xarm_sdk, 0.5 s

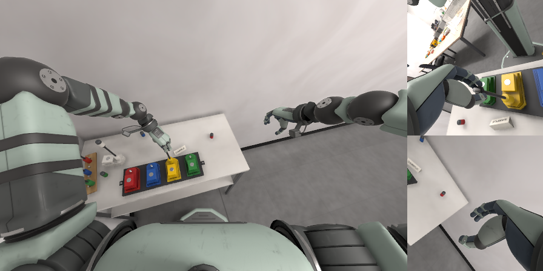R 450 -271 1131, 0 0 -100, 91 42 0, 43, tips 13 11 104, 20 67 106, 6 67 105, -8 34 55. L 427 181 1002, 1 0 -100, 58 82 0, 13, tips 13 -26 104, 20 -52 105, 5 -53 105, -8 -36 48. Base. Head 0 56. Camera 126 0 1556, 56 0 -83, 0 -100 0
right.set_servo_cartesian([450.4, -271.0, 1130.8, 179.8, -0.2, 114.7])
right.set_gripper_position(458)
right.move_thumb(12.9, 11.0, 104.3)
right.move_index(20.0, 67.2, 105.6)
right.move_middle(5.6, 66.9, 105.1)
right.move_ring(-8.1, 33.5, 55.5)
left.set_servo_cartesian([427.0, 180.7, 1002.1, 179.8, 0.5, 144.9])
left.set_gripper_position(142)
left.move_thumb(12.8, -26.2, 104.3)
left.move_index(19.8, -52.0, 104.9)
left.move_middle(5.3, -52.7, 105.2)
left.move_ring(-8.3, -35.6, 48.4)
base.move(0.0, 0.0, 0.0)
head.move(-0.1, 56.0)

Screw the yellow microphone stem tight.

right.set_servo_cartesian([450.0, -271.5, 1130.8, 179.8, -0.3, 114.7])
right.set_gripper_position(461)
right.move_thumb(13.1, 10.9, 104.2)
right.move_index(20.1, 67.4, 105.6)
right.move_middle(5.5, 66.9, 105.1)
right.move_ring(-8.1, 33.5, 55.6)
left.set_servo_cartesian([424.9, 179.4, 1003.4, 179.8, 0.6, 81.1])
left.set_gripper_position(0)
left.move_thumb(11.4, -33.0, 102.5)
left.move_index(19.4, -49.2, 104.1)
left.move_middle(5.2, -49.0, 104.1)
left.move_ring(-8.3, -35.3, 48.8)
base.move(0.0, 0.1, 0.0)
